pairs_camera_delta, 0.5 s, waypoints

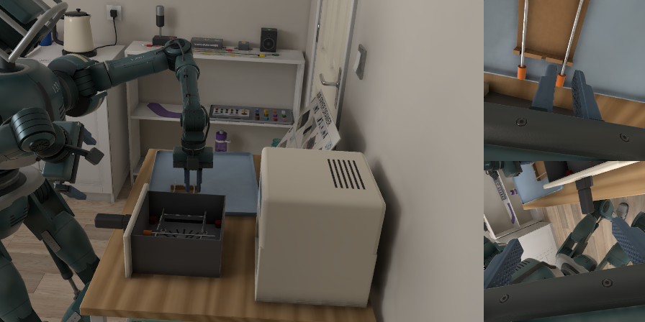R -327 15 1077, 13 33 94, -8 94 -32, 110. L -141 76 1496, -5 90 43, 100 2 7, 20. Base. Camera 1587, 5 -90 -44

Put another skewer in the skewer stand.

R: position x=+0 y=+0 z=+0 | L: position x=+1 y=+51 z=-10 rotation rx=+0.5 ry=-0.1 rz=+0.4 | base forward=+0 left=+0 turn_left=+0.0
